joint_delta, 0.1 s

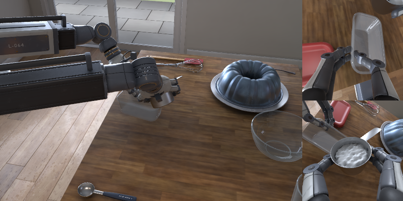R joints -27 90 243 39 -70 -6, 651 300 122, 4 68 -73, 89 31 34, 71, tips 0 -47 146, 12 41 146, -12 41 146. L joints 40 82 39 40 -70 30, 538 393 51, 58 -30 -76, -23 -95 20, 0, tips 0 9 145, 12 -8 146, -12 -7 146. Torso joints 692. Camera 794 -477 686, -18 78 -60, 98 22 -1

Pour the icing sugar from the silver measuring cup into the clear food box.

R495504499482504500485t500517499i500487499m500487499 L500500500501500499500t500487493i500511495m500511495
